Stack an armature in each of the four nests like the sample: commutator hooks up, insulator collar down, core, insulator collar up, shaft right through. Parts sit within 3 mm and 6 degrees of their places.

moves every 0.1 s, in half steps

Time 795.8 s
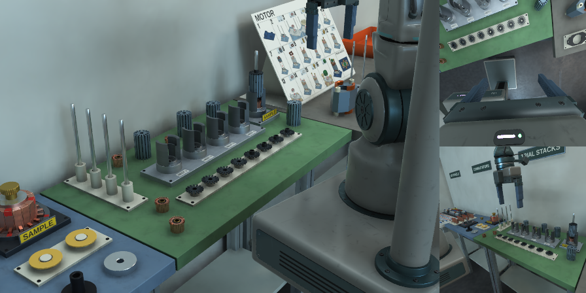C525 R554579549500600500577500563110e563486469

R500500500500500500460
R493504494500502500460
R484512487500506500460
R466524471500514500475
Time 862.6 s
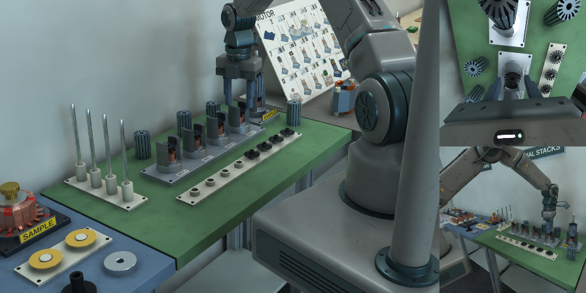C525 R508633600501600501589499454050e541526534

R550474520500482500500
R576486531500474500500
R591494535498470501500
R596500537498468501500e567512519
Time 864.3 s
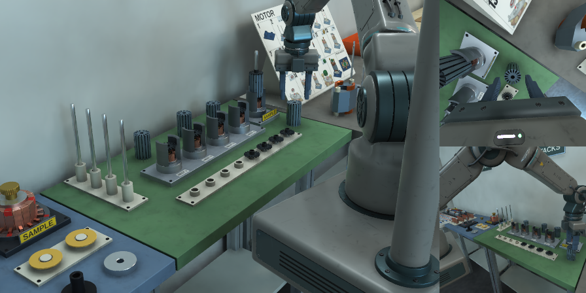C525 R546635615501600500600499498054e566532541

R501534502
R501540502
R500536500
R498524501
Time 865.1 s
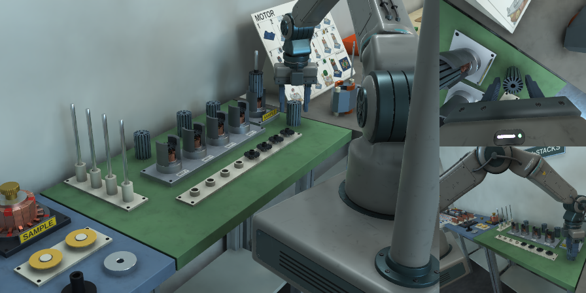C525 R546644615501600500600499498054e565536544

R500500500500500500460
R500500500500500500460
R500500500500500500460
R500500500500500500490
R500500500500500500490
R500498500499500498490
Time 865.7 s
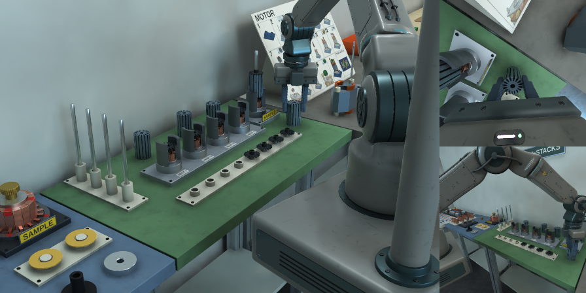C525 R546644615501600500600499498040e565537544

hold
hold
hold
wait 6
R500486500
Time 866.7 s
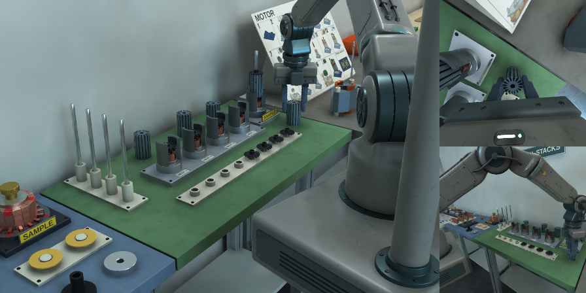C525 R546644615501600500600499498040e565537544

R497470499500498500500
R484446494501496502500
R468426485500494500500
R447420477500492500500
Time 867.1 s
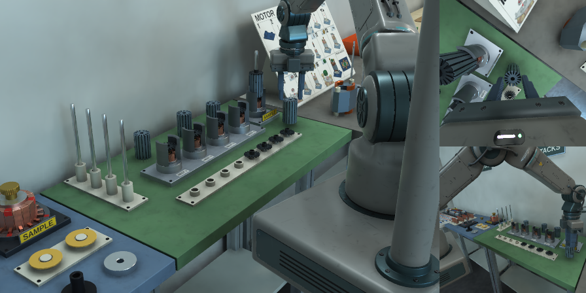C525 R542632613501600500600499501040e564531541

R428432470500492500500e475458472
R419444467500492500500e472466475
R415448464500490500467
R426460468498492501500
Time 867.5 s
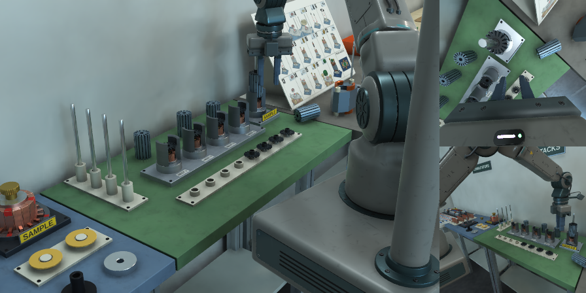C525 R525621607501600501600499507013e558523535

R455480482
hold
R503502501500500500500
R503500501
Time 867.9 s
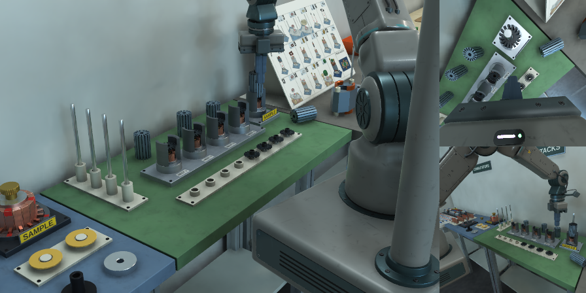C525 R522619605501600500600499508000e555522534

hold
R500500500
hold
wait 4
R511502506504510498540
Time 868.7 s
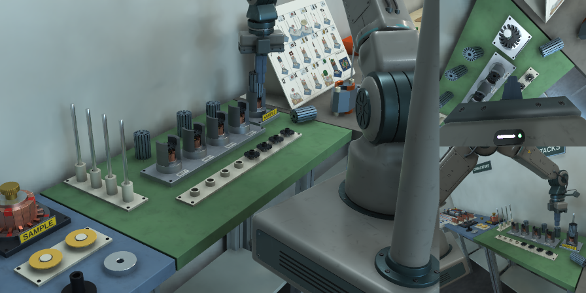C525 R522619605501600500600499507000e555522534

R525504513508520494540
R536504517512528493540
R539506520514534492524
R542506521516536491500
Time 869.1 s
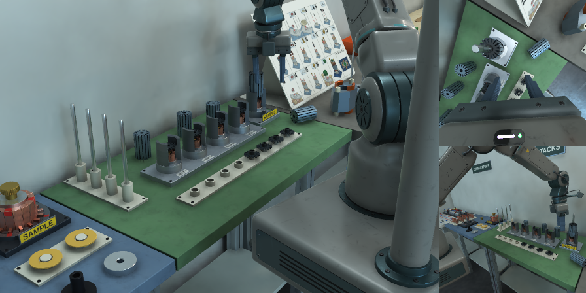C525 R529621609507599508599494486054e554520532

R544506523516536491500
R544506521516536491500
R544506521516536491500
R544506521516534491500
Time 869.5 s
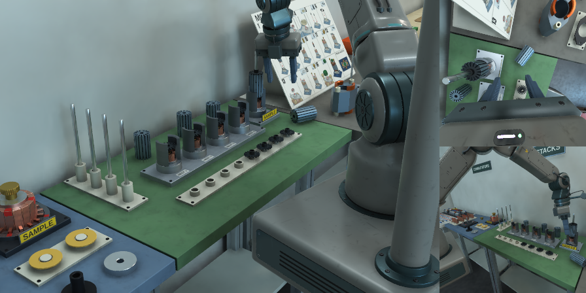C525 R538622613516597516592491461054e551519531

R544508521516534491500
R544512521516536491500
R541516520516536491500
R538518519516536491500
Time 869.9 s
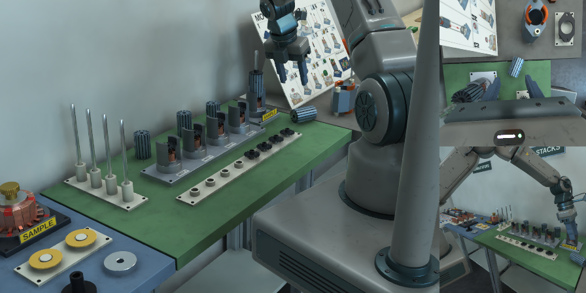C525 R547624617527594522578492438054e546521532

R537524517516536491500
R534530514516534491500
R529534512516534491500
R521536508514536492500
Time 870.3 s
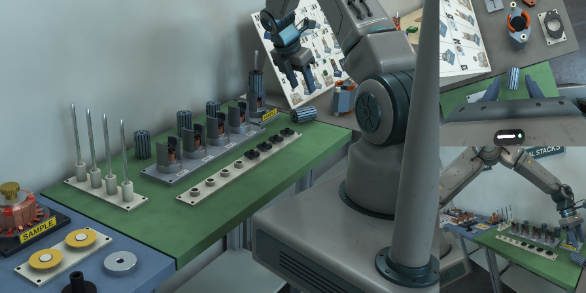C525 R554630620538589523560495420054e539527534

R516538506515534494500e467538514
R510534502513526495500e474532511
R506526500508516494500
R502514499503508497500
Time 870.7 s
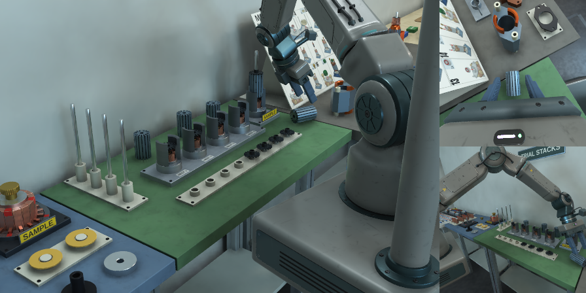C525 R556637621546586523546499411054e534533536

hold
hold
hold
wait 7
R500502500
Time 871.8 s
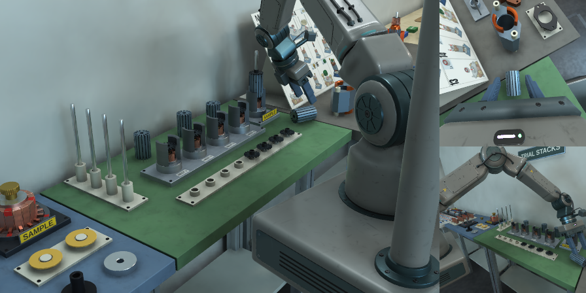C525 R555637621546586523545499411054e533534536

hold
hold
hold
R501510502
R501524502500502500500
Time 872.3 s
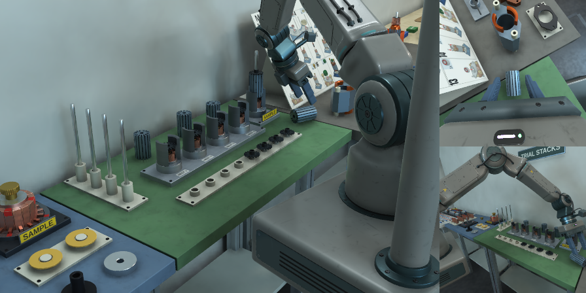C525 R555638621546586523545499411054e533535537

R501544502
R500554500501502502500
R500554500
R500546500
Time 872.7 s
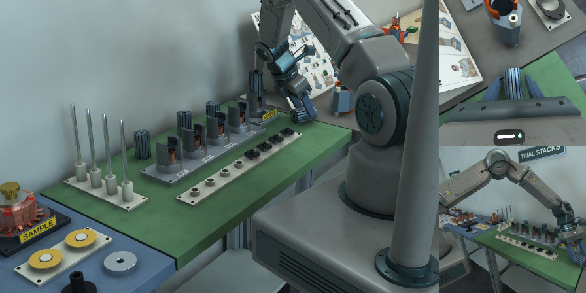C525 R556648621545586522544500410054e532541540

R500532500
R500520500
R500508500
hold
